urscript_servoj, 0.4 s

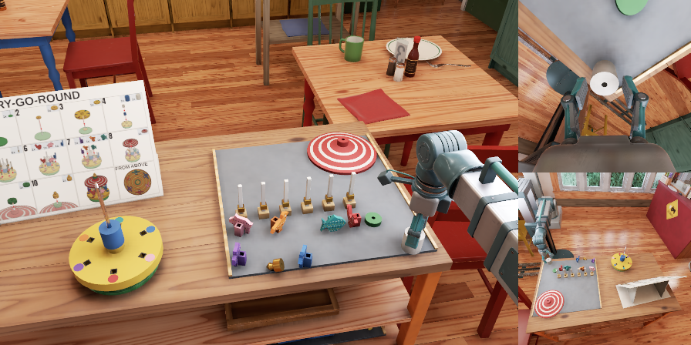R joints 88 90 43 50 0 -90 -48, 67 -553 908, 0 0 -100, -65 -76 0, 56. Torso joints 643. Base. Camera 526 73 1649, -13 -77 -63, -98 18 -1
servoj([1.5391, 1.5764, 0.043, 0.050, -0.0012, -1.5752, -0.8368])
rq_move(107)
set_torso([0.643])
set_base([0.000, 0.000, 0.0000])

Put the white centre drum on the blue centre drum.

servoj([1.5392, 1.5627, 0.043, 0.050, -0.0012, -1.5602, -0.8368])
set_base([0.000, 0.000, -0.0001])
